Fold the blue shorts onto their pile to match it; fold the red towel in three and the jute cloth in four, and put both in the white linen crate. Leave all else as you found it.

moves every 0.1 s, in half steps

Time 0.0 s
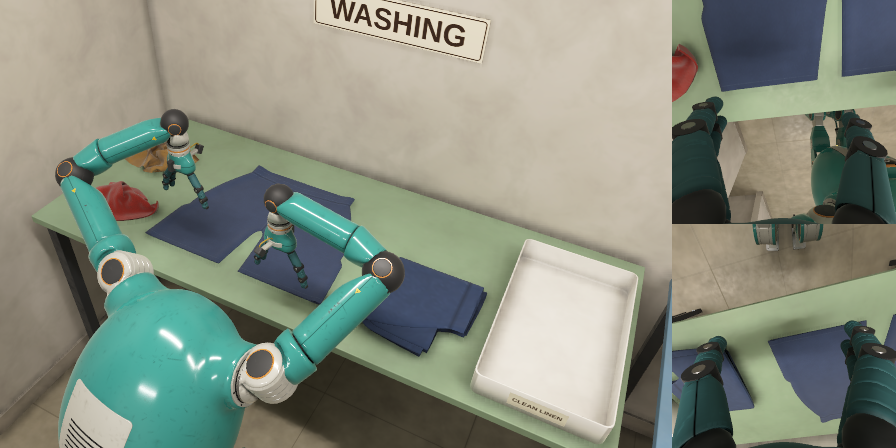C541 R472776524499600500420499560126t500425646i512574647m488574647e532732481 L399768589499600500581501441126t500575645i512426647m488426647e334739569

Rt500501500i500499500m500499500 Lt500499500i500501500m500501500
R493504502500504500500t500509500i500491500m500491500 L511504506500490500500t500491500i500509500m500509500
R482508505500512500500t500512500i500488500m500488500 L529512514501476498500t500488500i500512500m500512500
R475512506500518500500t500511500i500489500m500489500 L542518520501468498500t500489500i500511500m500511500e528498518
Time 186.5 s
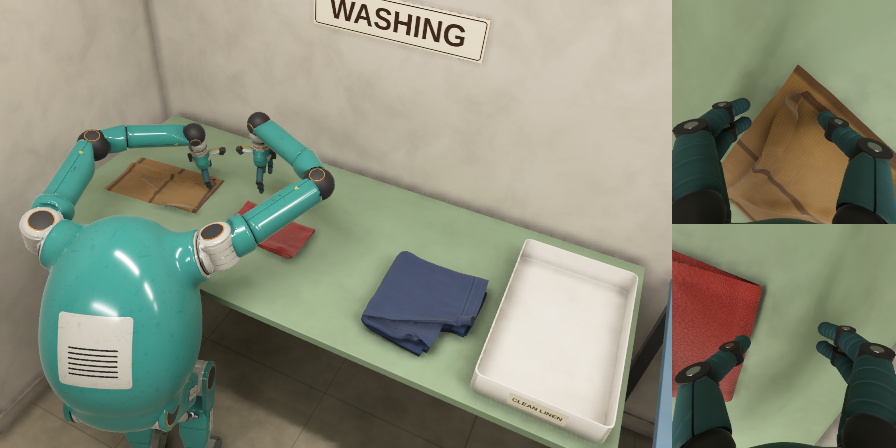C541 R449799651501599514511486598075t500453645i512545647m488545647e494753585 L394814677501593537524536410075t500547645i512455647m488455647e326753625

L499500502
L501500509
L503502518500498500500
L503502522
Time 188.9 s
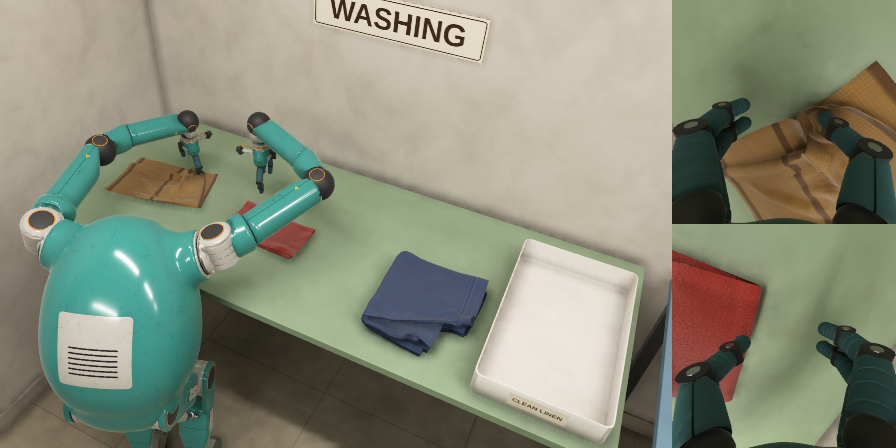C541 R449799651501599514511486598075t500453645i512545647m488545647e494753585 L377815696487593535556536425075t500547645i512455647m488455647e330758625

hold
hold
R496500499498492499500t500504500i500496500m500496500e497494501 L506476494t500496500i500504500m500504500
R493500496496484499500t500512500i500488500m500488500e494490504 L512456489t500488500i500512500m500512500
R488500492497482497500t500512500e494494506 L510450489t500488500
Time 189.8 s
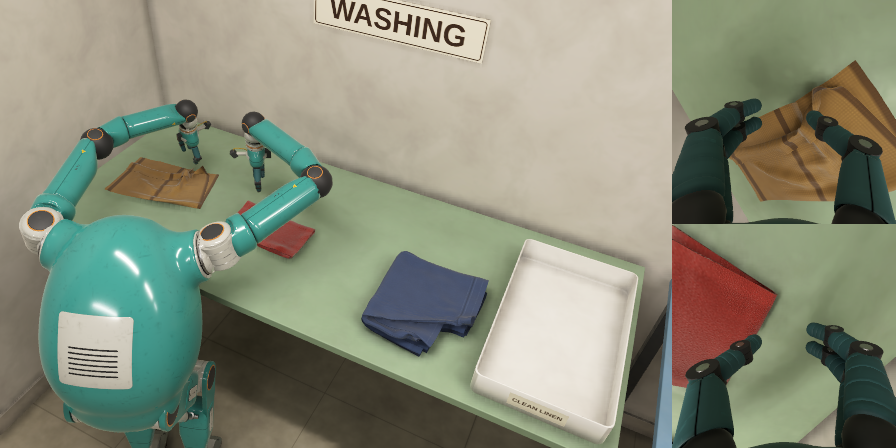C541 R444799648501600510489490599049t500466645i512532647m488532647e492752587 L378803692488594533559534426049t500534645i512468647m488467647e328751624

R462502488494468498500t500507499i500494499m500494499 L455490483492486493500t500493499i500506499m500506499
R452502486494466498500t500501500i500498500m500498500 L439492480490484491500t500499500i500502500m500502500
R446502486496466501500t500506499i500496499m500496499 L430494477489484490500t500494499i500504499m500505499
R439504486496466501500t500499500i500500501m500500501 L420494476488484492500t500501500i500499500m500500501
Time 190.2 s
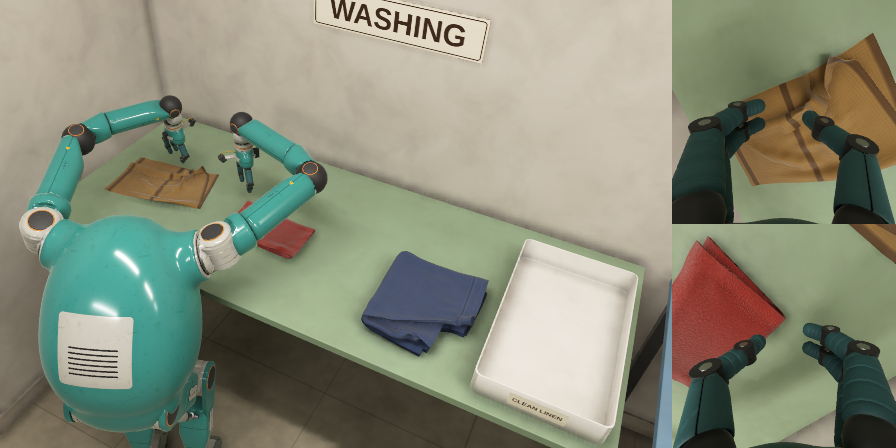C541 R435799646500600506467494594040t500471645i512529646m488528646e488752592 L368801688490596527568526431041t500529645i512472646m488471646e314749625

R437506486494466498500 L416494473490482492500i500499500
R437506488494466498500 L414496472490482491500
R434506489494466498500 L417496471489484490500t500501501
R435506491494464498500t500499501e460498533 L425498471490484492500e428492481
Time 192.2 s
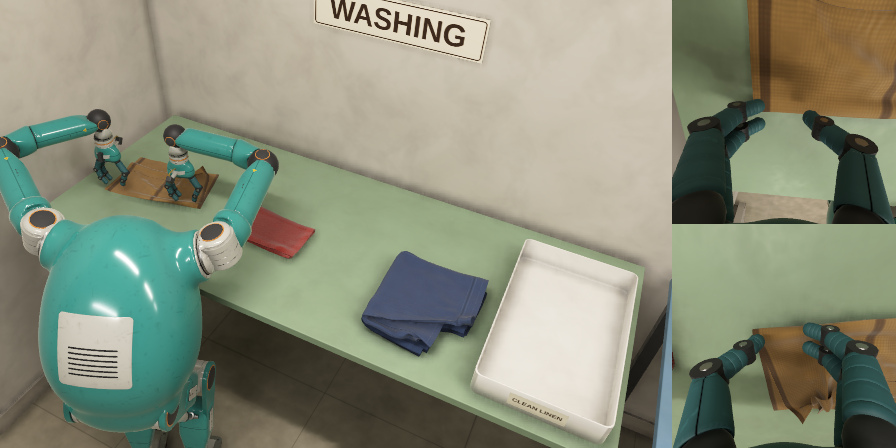C541 R383813643500600500403500522042t500470646i512529647m488529647e452760615 L318813662500600500595500468041t500530646i512471646m488471646e266752609

R507520517500492500500 L496518507500498500500
R506516513500494500500 L497516503
R504514508500494500500 L497514501
R503512505 L499512502
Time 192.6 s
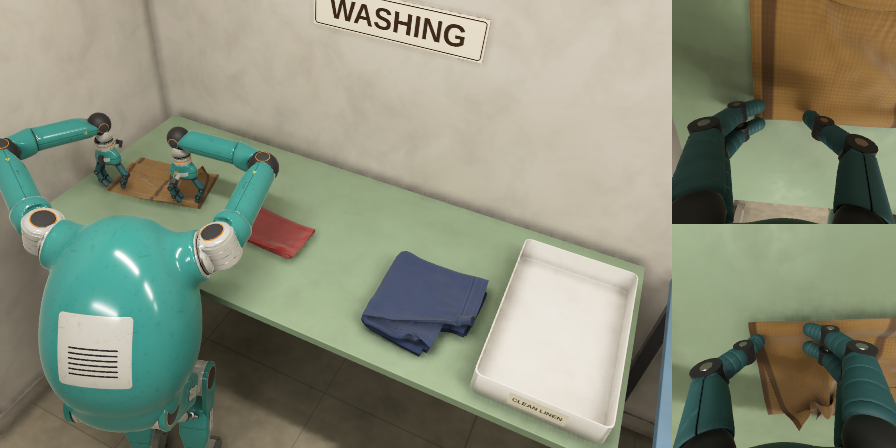C541 R384817646500600499401500517042t500470646i512529647m488529647e453762616 L317817663500600500595500469041t500530646i512471646m488471646e266753610

R501512503 L499510502e502498501
R500512500 L500510500e502496501
R499510497 L500508500
R500508500 L500508500
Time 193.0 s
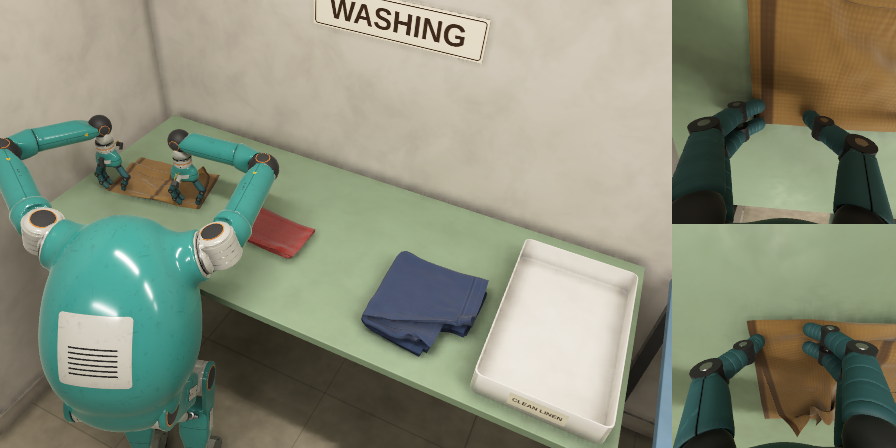C541 R385819646500600500401500517042t500470646i512529647m488529647e453763616 L317819663500600500595500469041t500530646i512471646m488471646e266753610

R500508500 L500506500
R500508500m500501500 L500506500
Li500500501
R500508500m500502500 Lm500500501
Ri500501499
Rm500503500
Rt500501499
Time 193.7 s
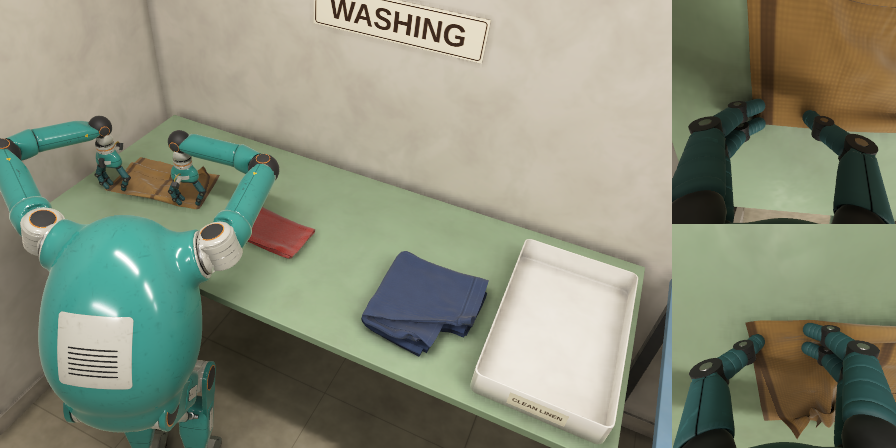C541 R384820646500600500401500517042t500470646i512529646m488528646e453764616 L317819663500600500595500469041t500530646i512471647m488471647e266754610

Rt500505499i500496500m500498500 Lt500495500i500504500m500504500
R498506499500498500500t500505500m500497501 L503506499i500505500m500505500
Rm500497501 Lt500494500m500505500
R497506501t500504501i500496501m500497501 L504506499t500494500i500505500m500505500
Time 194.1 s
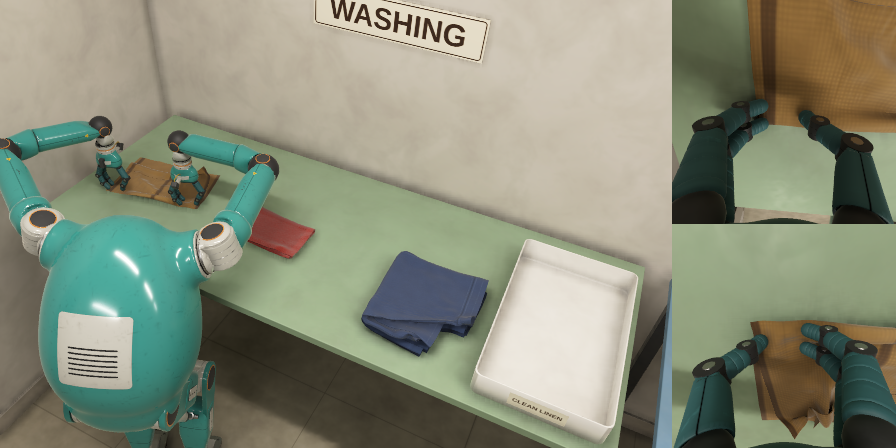C541 R384820646500600500401500516035t500474645i512526646m488525646e453764616 L317819663500600500595501469032t500524646i512475646m488475646e266753610

R497506501t500505500i500496500m500496500 L504506499t500494500i500505500m500505500
R496506501t500505500i500495500m500495500 L505506497t500494500m500505500
Rt500505500i500495500m500495500 L505506497t500494500i500504500m500504500
R497506501t500505500i500495500m500496500 L504506499t500494500i500504501m500504501
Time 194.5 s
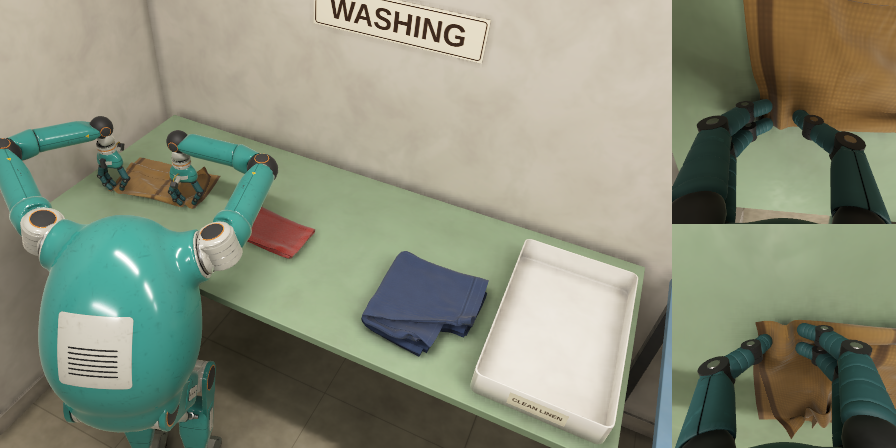C541 R383820646500600500401500516025t500479645i512522647m488520646e452764616 L318819663500600500595500469020t500517646i512480646m488481646e266754610

R497506501t500505500i500495500m500496500 L504506499t500494500i500504501m500504501
R496506501t500505500i500495500m500495500 L504506499t500494499i500504500m500504500
R496506501t500505500i500495500 L504506499t500494500i500505500m500505500
R496506501t500504500i500495500m500496500 L504506499t500494500i500505500m500505500
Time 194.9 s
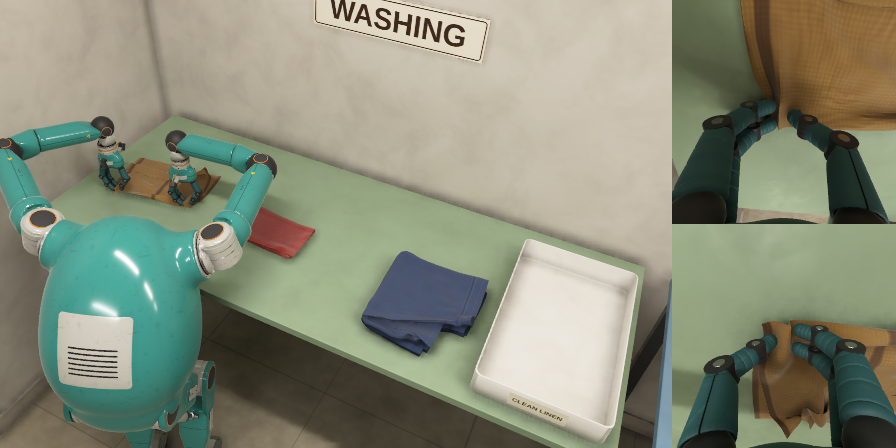C541 R383820646500600500401500516015t500485645i512517647m488516646e451764616 L319819663500600500595500469010t500512646i512484646m488485646e267754611

R497506501t500504500i500495500m500495500 L505506497t500495500
R497506501t500504500i500494500 Lt500494499i500505500m500505500
R497506501t500504500i500494500m500495500 L503506499t500493499i500505500m500505500
R497506501t500501500i500494500m500495500 L503506499m500505500
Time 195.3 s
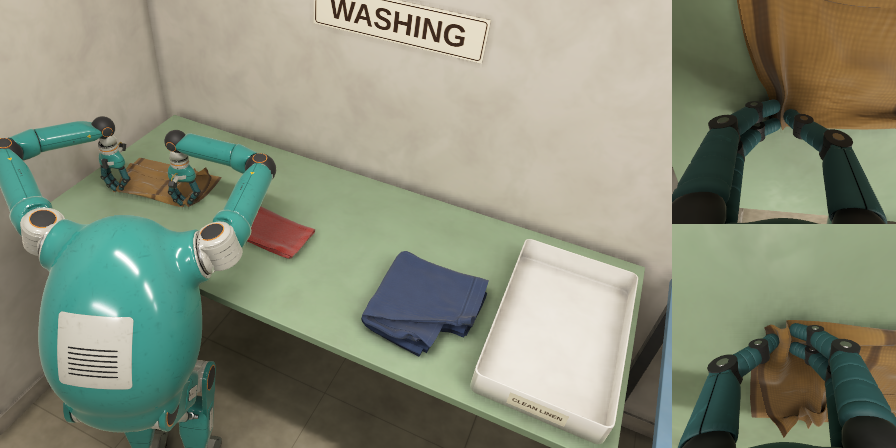C541 R382820646500600500401500516010t500486646i512514648m488513647e450764616 L320819662500600500595500469002t500508646i512488647m488490647e267754611

R497506501t500499500i500493499m500494500 L503506499t500498499i500505500m500505500
R497508501i500492499m500494500 Lt500499499m500506500
Rt500501499i500492499m500493499 Li500506500
Ri500493499m500493499 Li500506500m500502500
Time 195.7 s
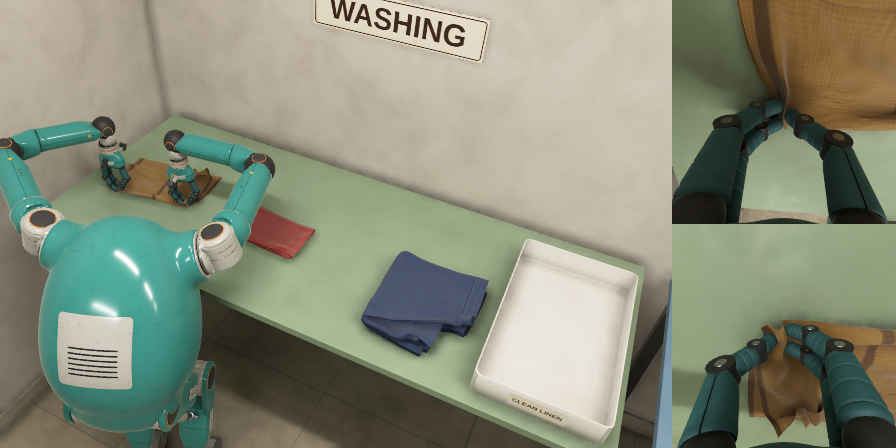C541 R381820646500600500401500516007t500484646i512509648m488507647e450764616 L320819662500600500595500469001t500509647i512491647m488492647e267754611

Ri500497499m500494500 Li500506499m500501499
Rt500501500m500494500 Li500507499
Rt500504499i500495498m500497499 Lt500494497i500503498m500504498
Rt500508497i500492497m500495497 Lt500491496i500505497m500507497
Rt500510496i500490496m500494496 Lt500489495i500506497m500509497
hold
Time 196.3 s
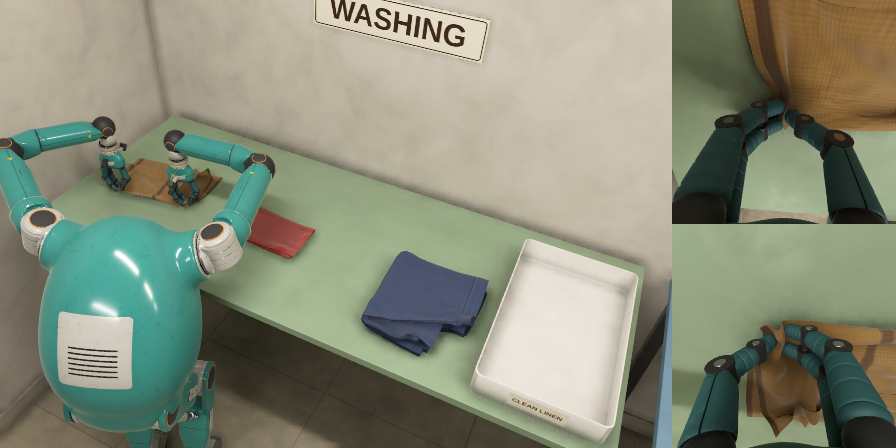C541 R381820647500600500401500516005t500484645i512508647m488505647e450764616 L320819662500600500595500469000t500509646i512492647m488493647e267754611

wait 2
R502504501t500511496i500489496m500492497 L500504500t500487494i500509496m500510496
R502500501t500517493i500485493m500488494 L500500500t500482491i500513494m500514494
R502496501t500520491i500483492m500485493 L500496500t500478489i500516493m500517493
R502490501 L499492502
R501482503500502500500 L499482504500498500500t500479489m500515493
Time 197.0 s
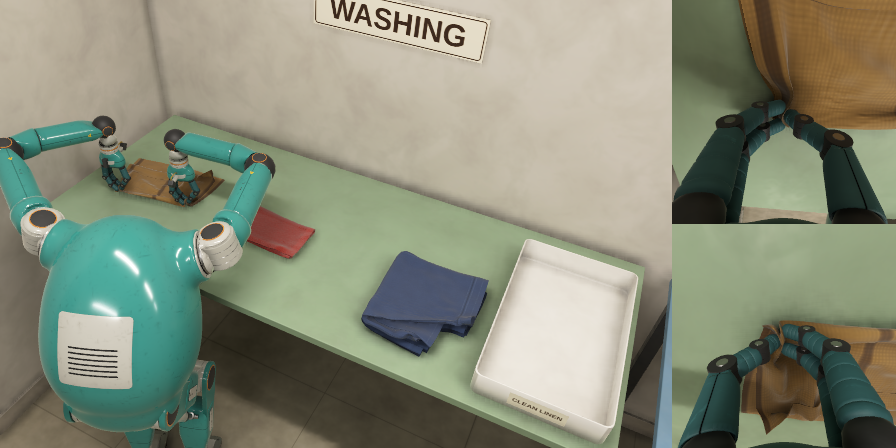C541 R381819647500600500401500516000t500488644i512505647m488503646e450763616 L321818662500600500595500469000t500508646i512494646m488495647e267753611

R501474504500504500500 L501474504
R502464507500506500500m500486493 L503468509500498500500
R503458509 L503462511500496500500
R504454514501502498500 L502458513502494501500
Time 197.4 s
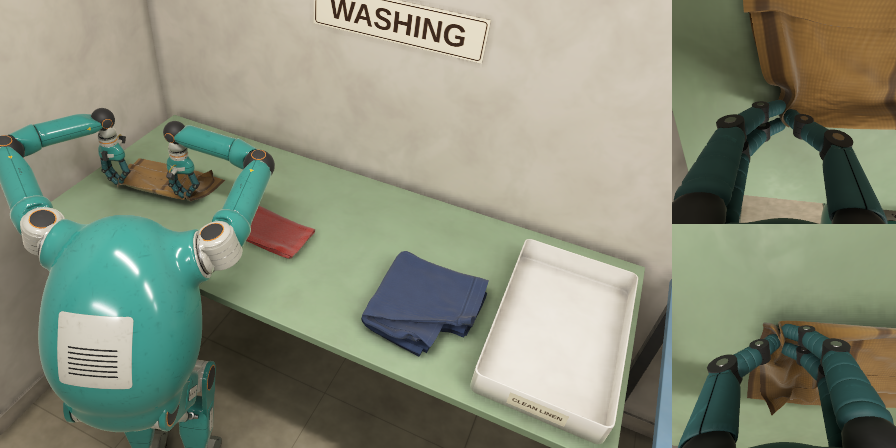C541 R382813648500600500402500519000t500488644i512505647m488503646e449760616 L321813664500600500596500471000t500508646i512494646m488495647e268751611

R505452516503502499500 L502454513502494501500
R505450523504498499500e493468496 L502452513503492499500e506494502
R508446528504494499500 L502446513504490499500e509478499
R506442533507492498500 L499444515506488500500e510466495
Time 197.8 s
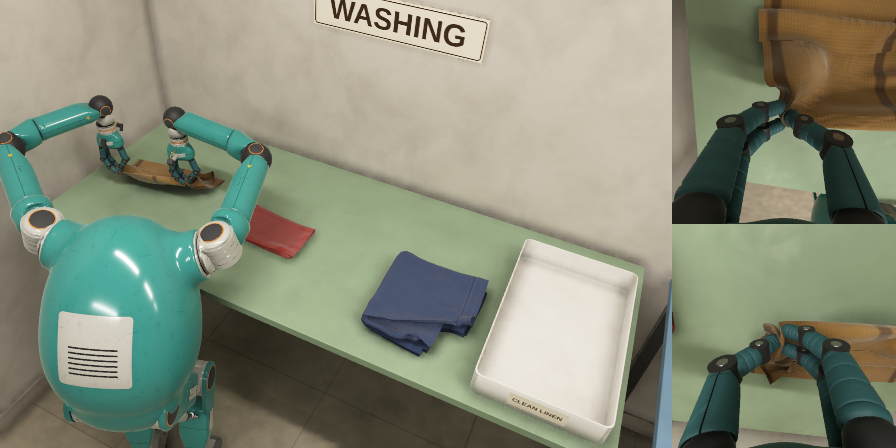C541 R383801653500600502402500518000t500488644i512505646m488503646e447754616 L321801667500600502597500477000t500508646i512494646m488495647e270748612

R507440536507492498500 L501438517507488498500
R506438538507492498500 L500438513506488500500
R505438537506492500500 L499438510506486500500
R504440533506490500500 L500440506506486500500
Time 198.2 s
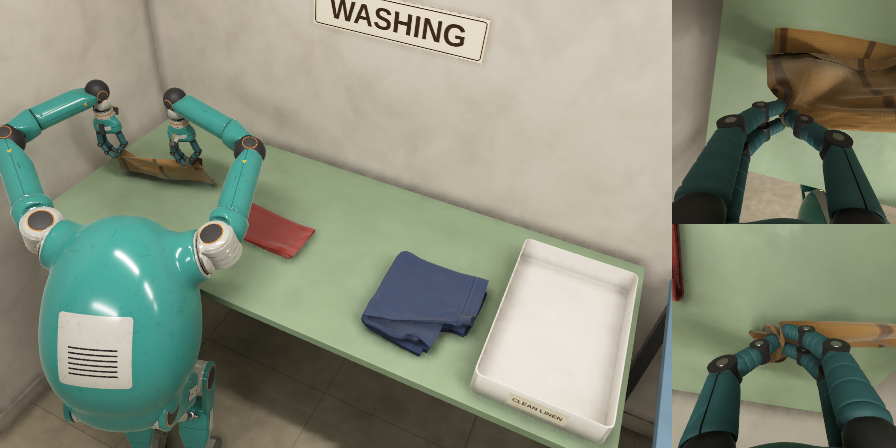C541 R384787661500600507401500512000t500488644i512505646m488504646e443747615 L321787670501600507599500487000t500508646i512494646m488495647e272742611

R501442530507488498500 L500442500504486499500
R499444529506486500500 L499444497504484499500
R497444528504484499500 L497444495506482500500
R496444526504482499500 L497444491506482502500
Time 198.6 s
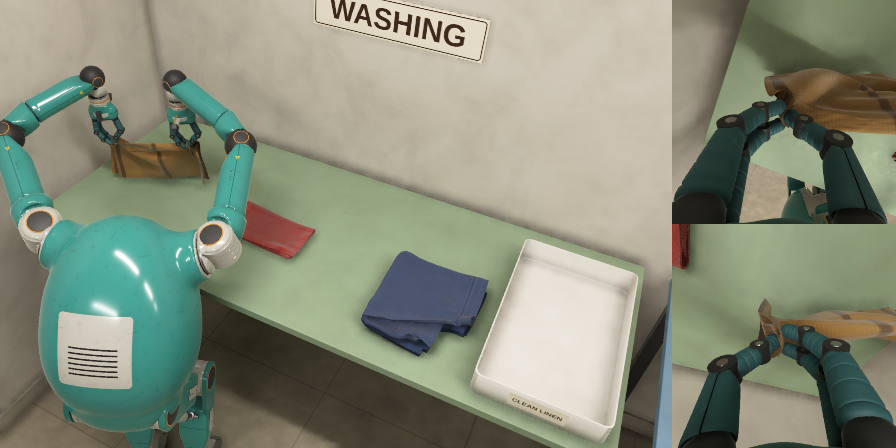C541 R384776667500599511400499503000t500488644i512505646m488503646e436741614 L321776670500599511600500497000t500508646i512494646m488495647e274737609

R494444525506482500500 L496444488504482501500
R494444525506482500500 L494444487504484501500
R489444526506482500500 L492444485504484499500e501470484
R487444525506482500500 L492444480506482500500
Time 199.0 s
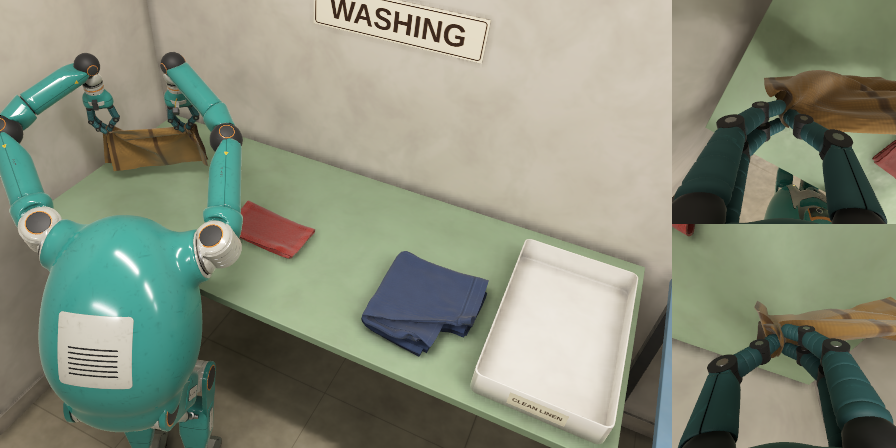C541 R382762674498599514401499488000t500488644i512505646m488503646e426735612 L320762667498599515599500512000t500508646i512494646m488495647e274732607

R489448522506484500500 L492448480504484501500
R494468513504490499500 L494470487502490501500
R498490506 L499490496
L500500500
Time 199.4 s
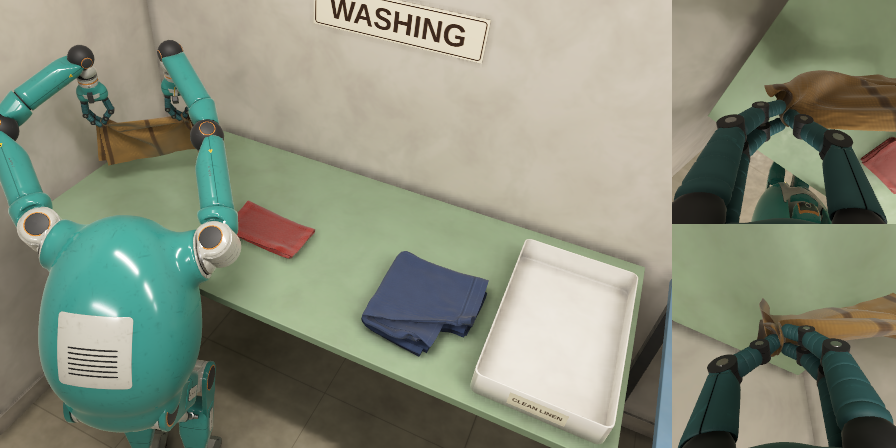C541 R381755676496599517402500480000t500488644i512505646m488503646e415731608 L319755664497598517598500520000t500508646i512494646m488495647e274729605

hold
hold
hold
hold
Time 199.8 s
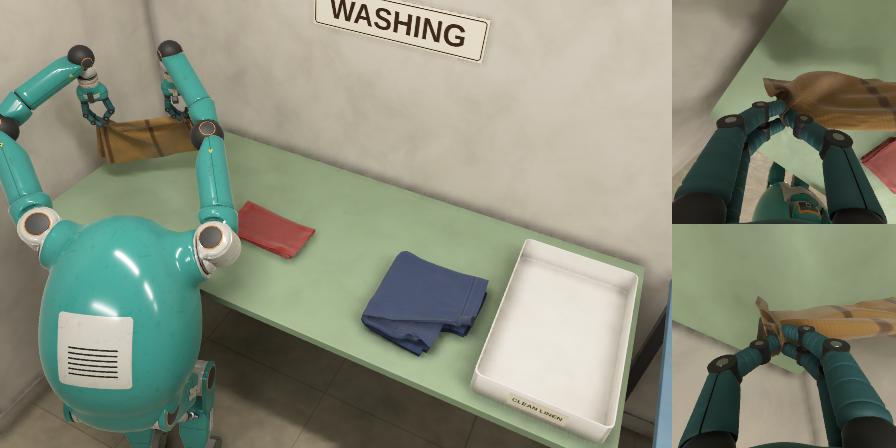C541 R381755677497598517402500480000t500488644i512505646m488503646e415731608 L319755664496599517598500520000t500508646i512494646m488495647e274729605

hold
hold
hold
hold
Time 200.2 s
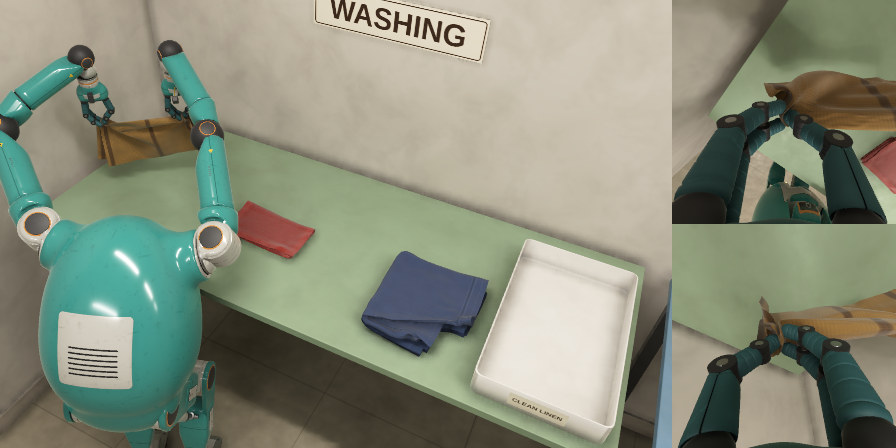C541 R381755677497598517402500480000t500488644i512505646m488503646e415731608 L319755664496599517598500520000t500508646i512494646m488495647e274729605

hold
hold
hold
hold
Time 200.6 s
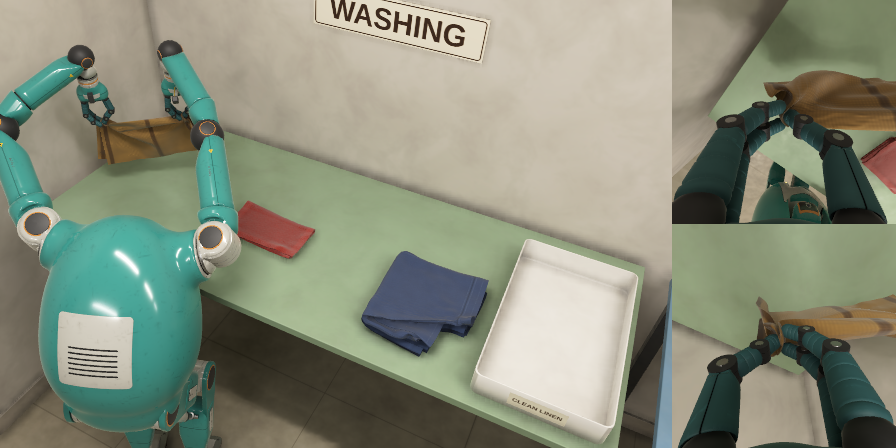C541 R381755677497598517402500480000t500488644i512505646m488503646e415731608 L319755664496599517598500520000t500508646i512494646m488495647e274729605

hold
hold
hold
hold
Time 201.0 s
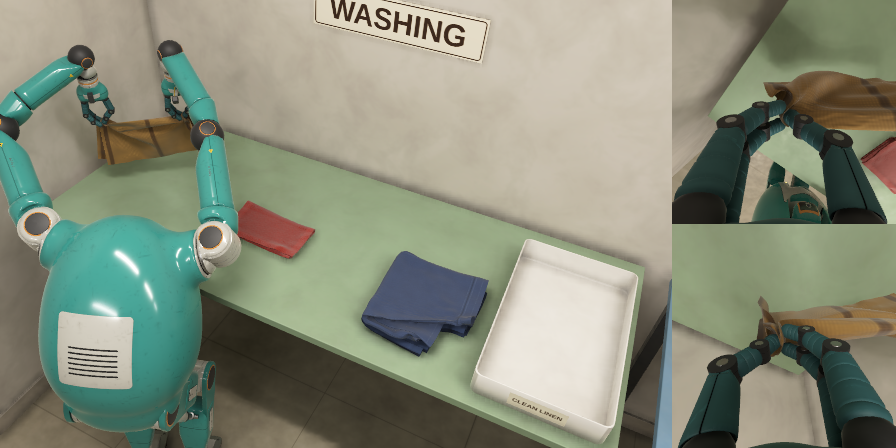C541 R381755677496598517402500480000t500488644i512505646m488503646e415731608 L319755664496599517598500520000t500508646i512494646m488495647e274729605

hold
hold
hold
hold
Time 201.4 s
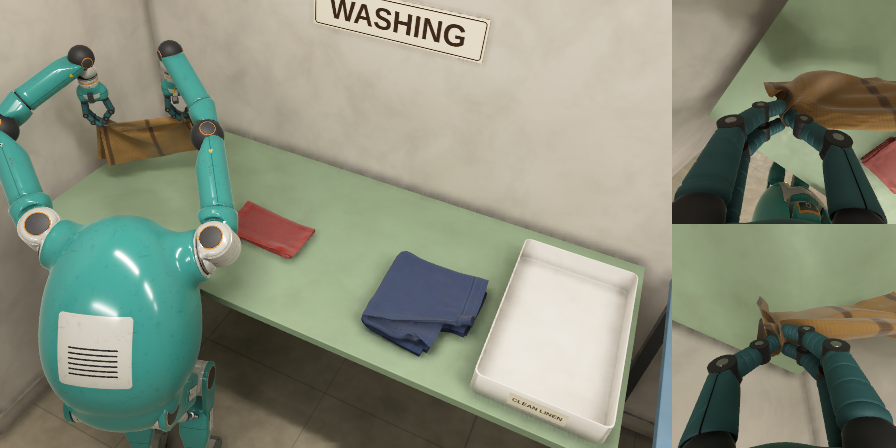C541 R381755677497598517402500480000t500488644i512505646m488503646e415731608 L319755664496599517598500520000t500508646i512494646m488495647e274729605

hold
hold
hold
hold
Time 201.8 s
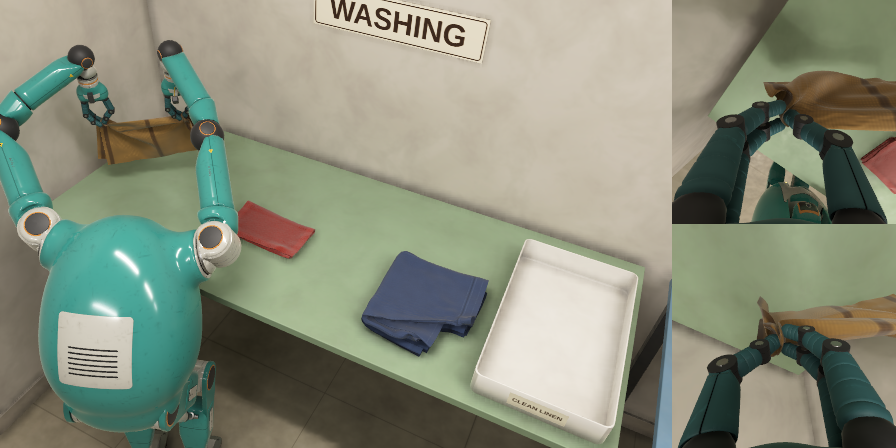C541 R381755677497598517402500480000t500488644i512505646m488503646e415731608 L319755664496599517598500520000t500508646i512494646m488495647e274729605

hold
hold
hold
hold
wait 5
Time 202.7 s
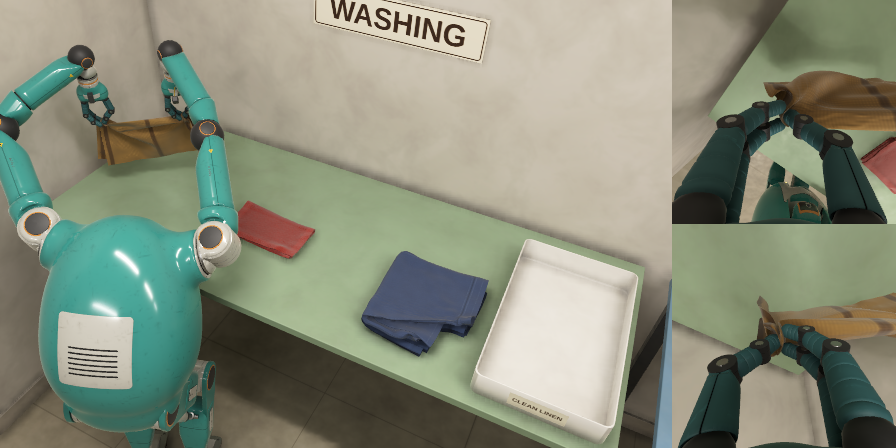C541 R381755677497598517402500480000t500488644i512505646m488503646e415731608 L319755664496599517598500520000t500508646i512494646m488495647e274729605

R501510515506504502500 L497512528506504502500
R500522532512508502500 L495522553512506502500
R500528534514508502500 L496528558514508502500
R500528525514508502500e538512512 L497528547514508502500
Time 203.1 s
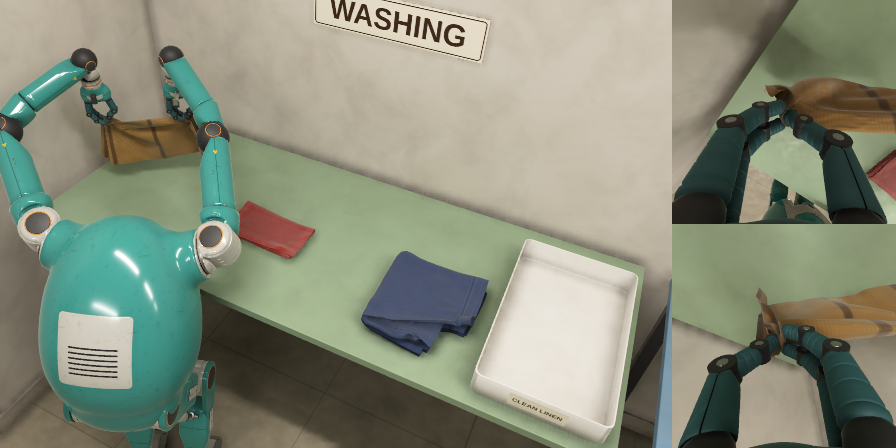C541 R381760682496597525401500485000t500488644i512505646m488503646e419734610 L318760674496597525599500515000t500508646i512494646m488495647e275731607

R501528517514508502500e547510509 L498528533514508502500
R501530511512508502500 L497528522515508501500
R501530503508506501500 L499530510510506501500
R501532496504504499500 L500532500506504502500
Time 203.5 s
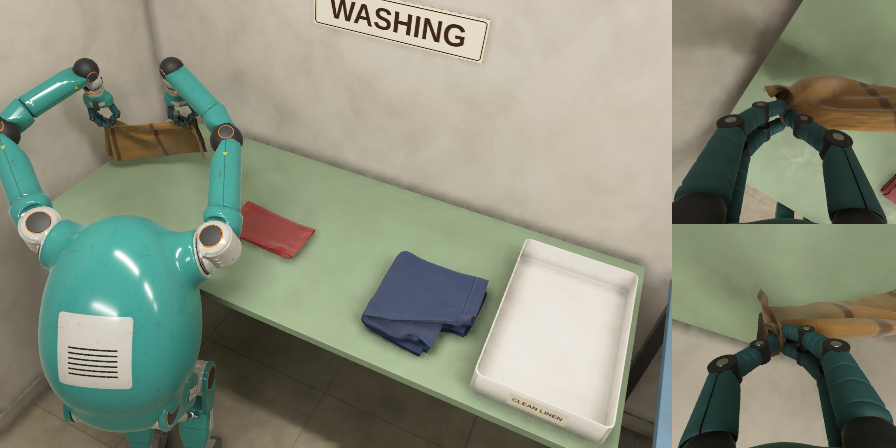C541 R381766684497594533401500490000t500488644i512505646m488503646e428737612 L318766678496594533599501510000t500508646i512494646m488495647e273734607

R501532490 L501532490502502501500
R503532484497500501500 L500532481498500499500
R504528476496500501500 L499528477494500498500
R504526470494500500500 L501524471492500499500
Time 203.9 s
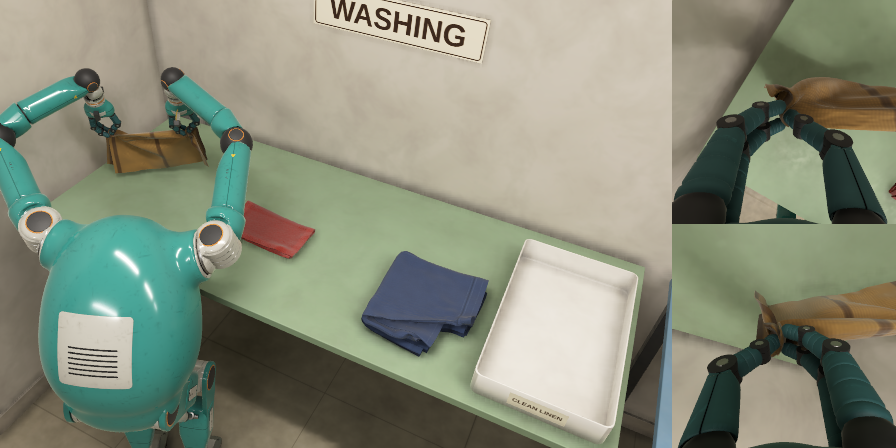C541 R381773680497595531400500491000t500488644i512505646m488504646e434740614 L318773674497595531600500509000t500508646i512494646m488495647e269737606

R504522461492500499500 L504522461492500499500
R504520455490500499500 L504520455492500499500
R505520451490500499500 L503520453492500499500
R505522451492500499500 L504522451492500499500e482498484
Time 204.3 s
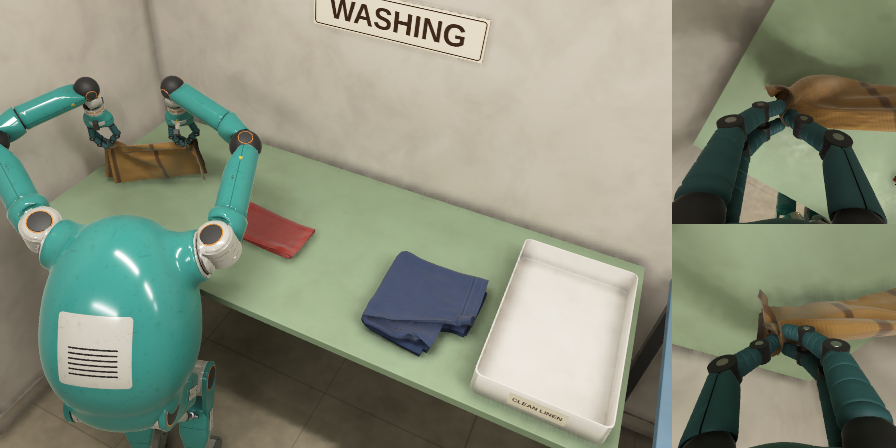C541 R382778670497597525400500491000t500488644i512505646m488503646e441742614 L319778664497597525600500509000t500508646i512494646m488495647e265738603

R505526453490500499500 L503526453490500499500
R504530455490500499500e524508497 L503528453490500499500
R504532455490500499500e524508497 L502530454490500499500
R505534453490500499500e524510497 L504532455490500499500
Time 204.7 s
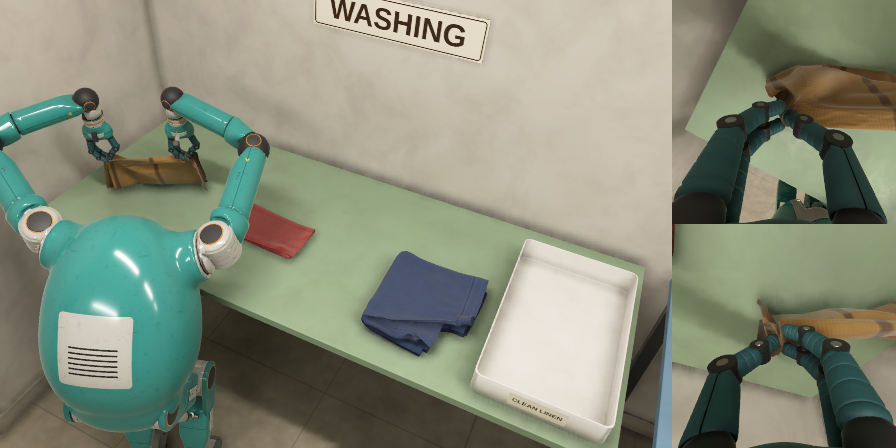C541 R383784660498598519400500491000t500488644i512505646m488503646e447744613 L320784654498598519600500510000t500508646i512494646m488495647e262738600

R505536453490500499500 L505536453492500499500
R506534458492500499500 L504536455492500499500
R502520473 L501522473494500500500
R501508490
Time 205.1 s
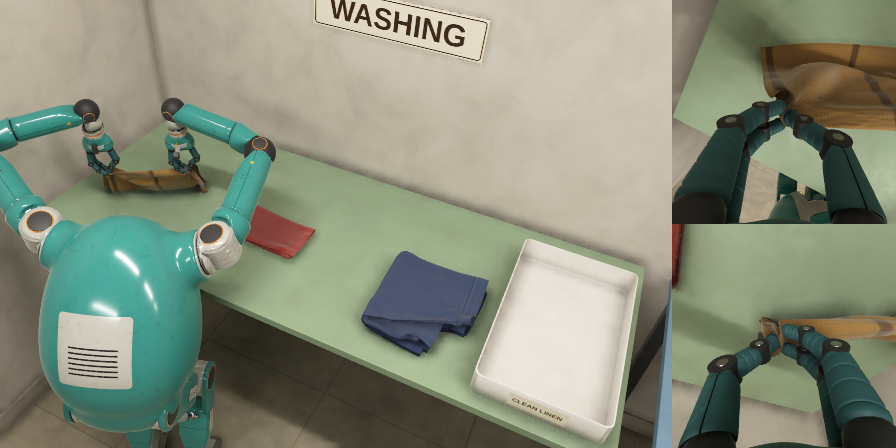C541 R384790652498599514400500490000t500488644i512505646m488503646e451747613 L321790646498599514600500509000t500508646i512494646m488495647e259740599

hold
hold
hold
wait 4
R502516482496500499500 L502516482498500499500
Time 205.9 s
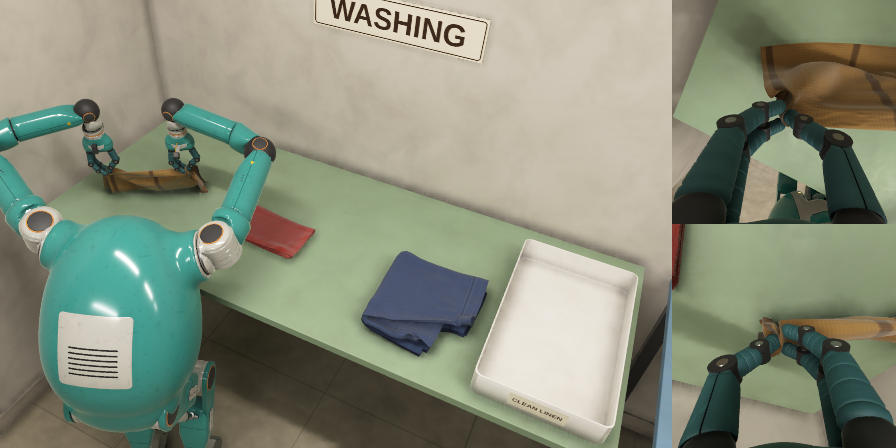C541 R384790652498599514400500491000t500488644i512505646m488503646e451747613 L320790646498599514600500509000t500508646i512494646m488495647e259740599

R504532463492500498500 L504532461494500500500
R506538458492500499500 L502538454492498499500
R506538458492500499500 L501538458492498499500
R505536460492500499500 L502536461492500499500
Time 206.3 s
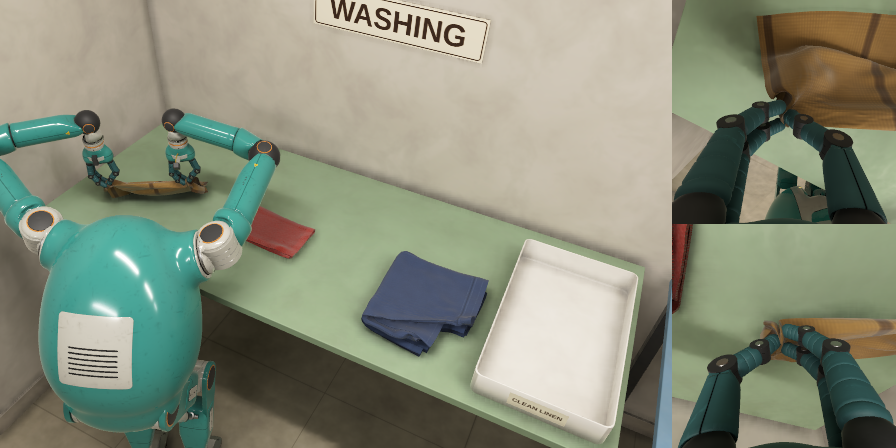C541 R385797645499600510400500491000t500488644i512505646m488504646e454751613 L321797639499600510599500510000t500508646i512494646m488495647e257743597

R504536461492500499500 L502534461492500499500
R504532463494500500500 L504532463492500499500
R503532465494500498500 L503532465494500500500e492500493
R503532465494500498500 L503530465496500501500
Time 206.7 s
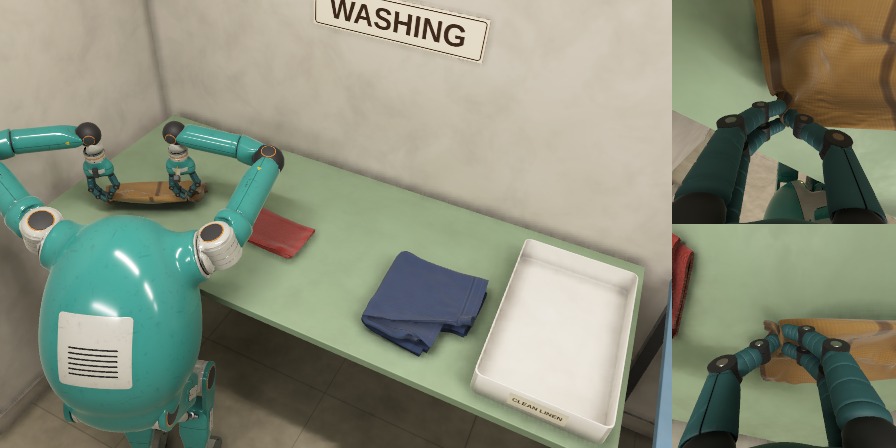C541 R385805635500600504400500491000t500488644i512505646m488503646e457754613 L322805629499600503599500510000t500508646i512494646m488495647e255744596

R503532465 L503528465496500499500
R504530468497500501500 L500530466
R504528470497500501500e509508497 L502528469498500499500
R503526472496500499500 L503526472497500501500
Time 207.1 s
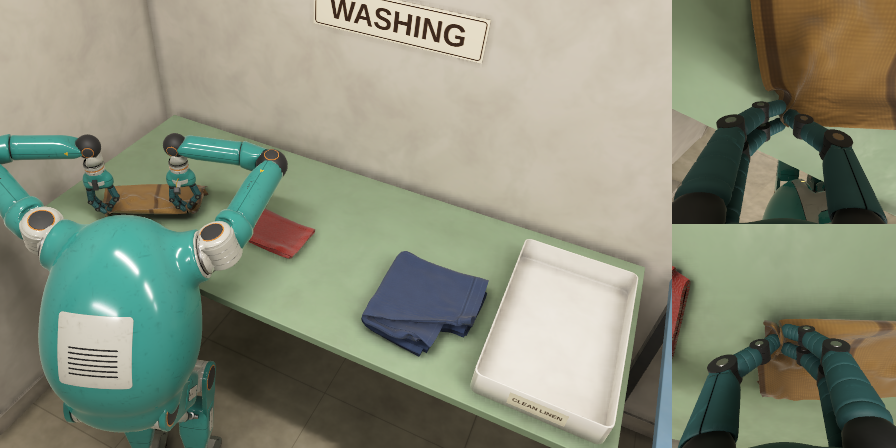C541 R386812628499600502400500491000t500488644i512505646m488503646e459757613 L323812622500600502599500510000t500508646i512494646m488495647e254745595

R504524476 L502522475
R502522480 L501520479498500499500
R501520484498500499500 L499518483498500499500
R502518486 L501516485
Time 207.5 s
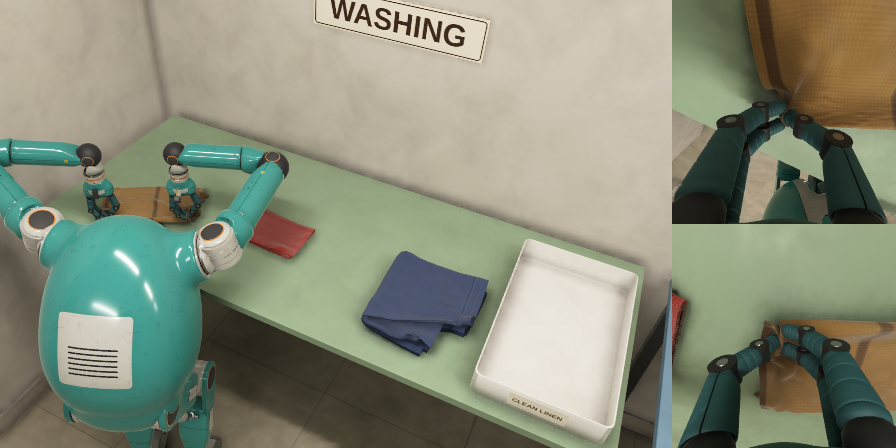C541 R386816624500600501400500491000t500488644i512505646m488503646e460759613 L323816618500600500599500510000t500508646i512494646m488495647e253747595

R502516488 L502514488
R501512490 L501514490
R501510492 L498512493
R501508496 L499506496
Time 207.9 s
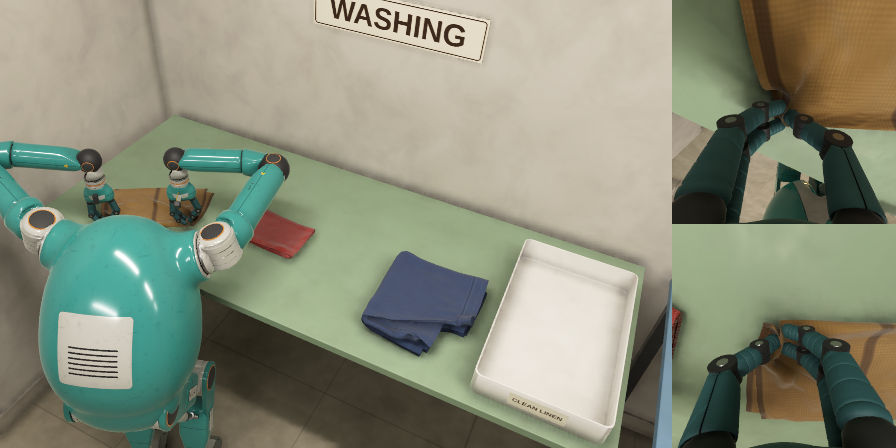C541 R387819621500600500400500491000t500488644i512505647m488503646e461761613 L324819615500600500600500510000t500508646i512494646m488495647e253748596

hold
L500500500
hold
Rt500516492m500487493 Lt500480489i500514493m500514493
R500502500t500508496i500495496m500496496 L500502500t500490493i500505496m500505496
R502504501t500491500i500513500m500514500 L500504500t500510499i500487500m500487500
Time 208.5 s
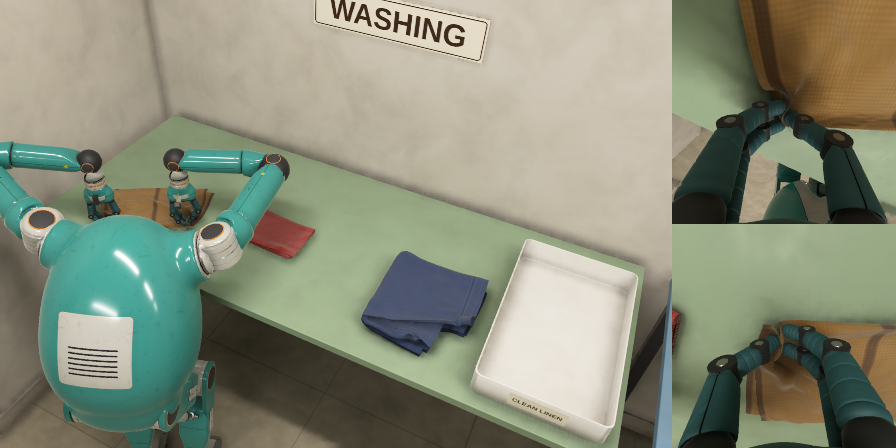C541 R387820621500600500400500491000t500489644i512506646m488504646e461761613 L324819615500600500599500510000t500508645i512494646m488494646e253748596

R504504501t500480501i500525500m500525501 L496504501t500523499i500475500m500476500
R506502500t500477502i500527500m500528501 L494502500t500526501i500473501m500472501
R506502500t500479501i500525500m500526500 L494500500t500519500i500478500
R506502500t500485500i500518499m500520499 L494500500t500508500i500485500m500486500
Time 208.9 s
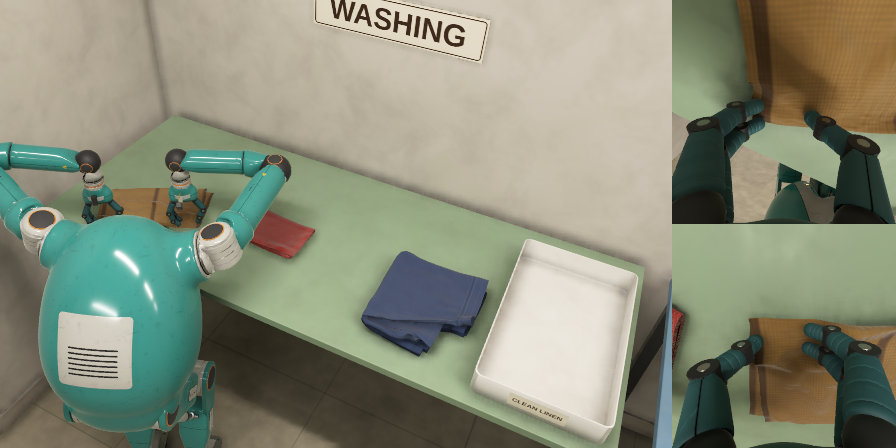C541 R388820621500600500400500491047t500467645i512532646m488530646e462761612 L322820615500600500600500510047t500532645i512468646m488469647e252748595

R506502502i500513499m500515499 L492500499t500502500i500490500m500491499
R506502500t500496500i500505500m500505500 L492500499i500496500
R506502500t500509499i500492500m500492500 L494500500t500496499i500503500m500503499
R506500500t500518497i500484499m500483499 L494500500t500489498i500511499m500512499
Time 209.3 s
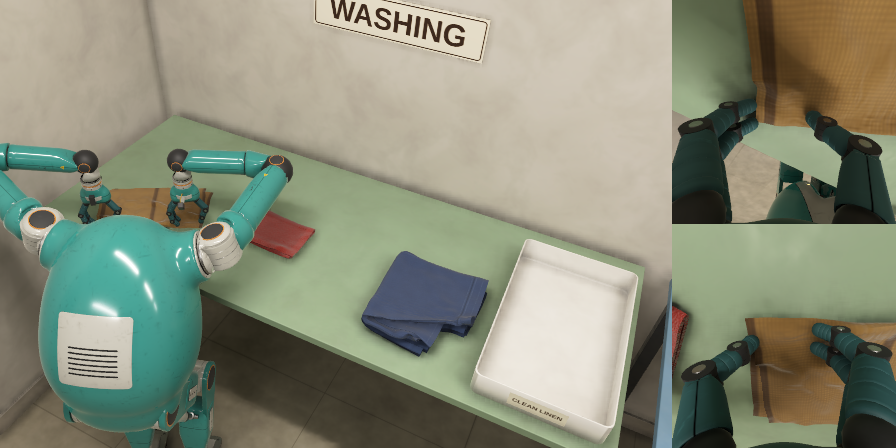C541 R389820621500600500400500491052t500466644i512536645m488535645e463762612 L321820615500600500599500510050t500532645i512464646m488465646e251748593

R508500502t500522495i500480498m500480498 L494500500t500482496i500516498m500518498
R508502502t500517496i500484498m500484498 L494500500t500501501i500500501m500499501
R506500500t500508499i500491499m500491499 L494500500t500509502i500497501m500496501
R506500500t500501502i500496501m500496501 L492500498
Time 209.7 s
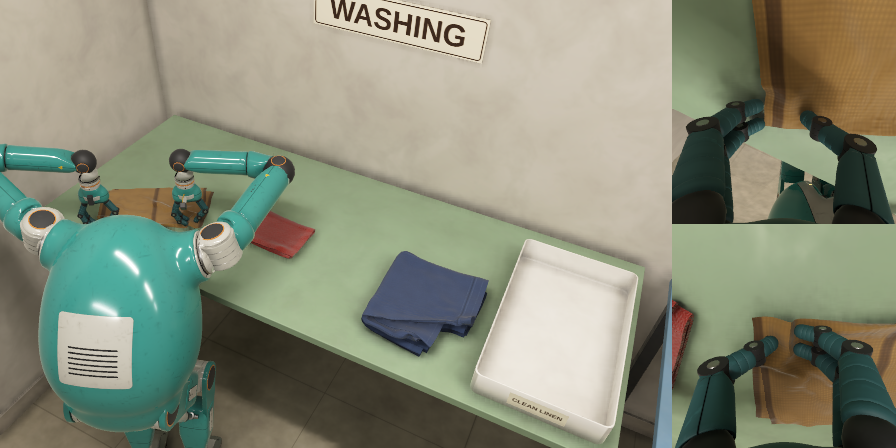C541 R391821621500600500400500491015t500485641i512518644m488517644e465762611 L319820615500600500600500510043t500529645i512469646m488470646e250748592

R506500502t500497503i500499501 L492500498
R506500502i500500502m500500502 L494500500
Rt500498502
R503500499t500498501i500501501m500501501
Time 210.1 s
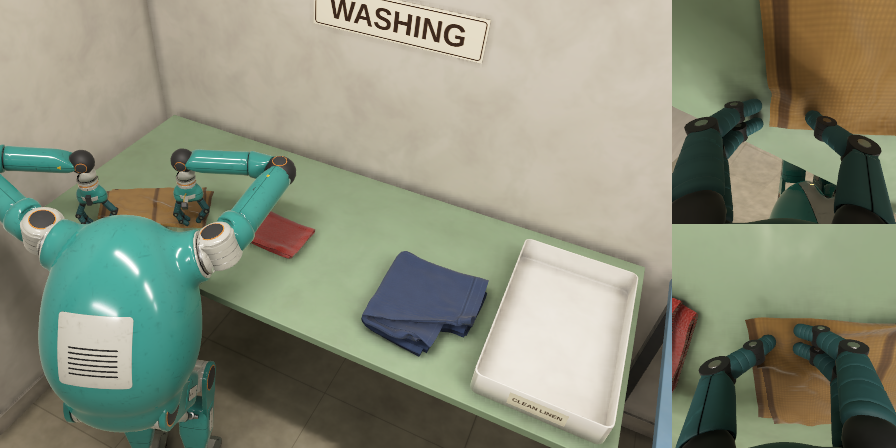C541 R392820622500600500400500491019t500482644i512518646m488517646e466762610 L318820614500600500600500510047t500533646i512468646m488469646e249748591

Rt500498501
hold
R500500500t500499501 L500498500t500501500i500499500m500498500
R500490500t500496501i500504501m500504501 L500490500
R500480500t500490501i500510501m500510501 L500480500
